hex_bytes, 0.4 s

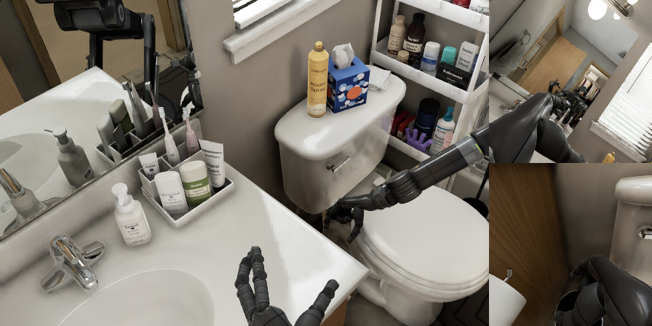R 176 1144 805, -42 77 -49, -73 3 68, 41, tips 15 8 125, 15 86 126, 6 43 74, -10 40 66, -22 39 59. L 20 601 358, 25 6 97, 90 34 -26, 96, tips 15 12 123, 21 -106 124, 4 -106 125, -13 -107 122, -28 -104 102. Camera 1720, -6 72 69, 100 8 0

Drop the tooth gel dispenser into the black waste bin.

done
